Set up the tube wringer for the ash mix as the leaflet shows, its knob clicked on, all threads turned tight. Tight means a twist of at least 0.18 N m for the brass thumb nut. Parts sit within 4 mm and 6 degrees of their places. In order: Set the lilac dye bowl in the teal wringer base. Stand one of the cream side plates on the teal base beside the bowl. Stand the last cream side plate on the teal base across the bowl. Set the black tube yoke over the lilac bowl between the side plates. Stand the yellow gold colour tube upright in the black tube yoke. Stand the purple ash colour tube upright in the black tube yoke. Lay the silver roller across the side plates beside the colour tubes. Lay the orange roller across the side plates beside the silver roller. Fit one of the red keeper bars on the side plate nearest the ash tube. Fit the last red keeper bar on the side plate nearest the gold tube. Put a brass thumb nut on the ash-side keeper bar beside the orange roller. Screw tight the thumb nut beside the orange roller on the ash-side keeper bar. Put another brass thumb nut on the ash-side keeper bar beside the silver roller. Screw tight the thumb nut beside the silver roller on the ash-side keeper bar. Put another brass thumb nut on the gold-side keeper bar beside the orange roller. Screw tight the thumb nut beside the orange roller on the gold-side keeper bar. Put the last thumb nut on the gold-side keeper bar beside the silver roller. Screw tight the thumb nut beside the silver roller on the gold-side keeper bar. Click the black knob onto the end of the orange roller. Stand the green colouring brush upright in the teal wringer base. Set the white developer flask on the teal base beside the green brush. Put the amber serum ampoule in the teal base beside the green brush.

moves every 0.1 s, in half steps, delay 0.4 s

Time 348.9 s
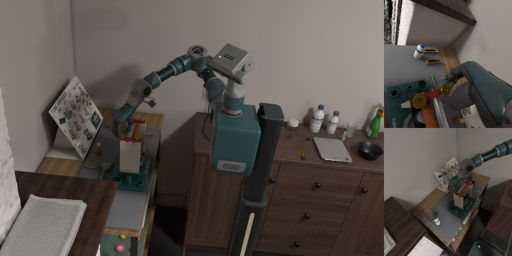C531 R449731606501600500421501438018t515530624i524563625m506563625r490543556l478542551e525663676

R502500495503606501500
R502500495503608501500e405478436
R504500494503608501500e407472426
R504500496504608500500e414474423
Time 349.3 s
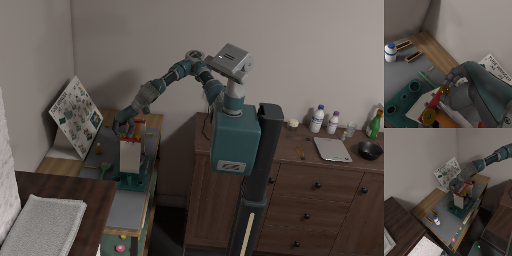C531 R449731606500600500400500490018t515530624i524563625m506563625r490543556l478542551e520670676

R503500496504608500500e425480423
R503500496504606500500e439464419
R501498497503606501500e452450419
R501498497503592501500e468458436
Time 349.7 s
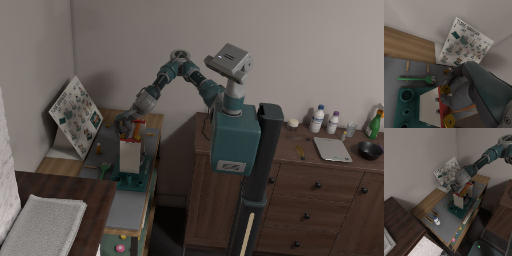C531 R449732605500600499422501562018t515530624i524563625m507563625r490543556l478542551e502666664

R501498497502554499500
Rt503510497m499493498
Rt504508498i499496498m499494498
Rt504510498m500493498
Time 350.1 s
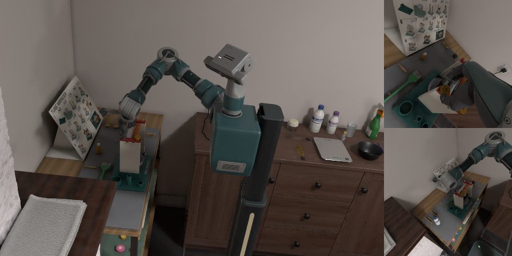C531 R449732605499600500487500599018t515530624i524563625m507563625r490543556l478542551e489658648

Ri499496499m500494498
R503498496500496500500t501505499i500498500m500497499
R503498496500492500500t499500500i500500501m499500500
R503498496500480500500t500499500i500501500m500501500
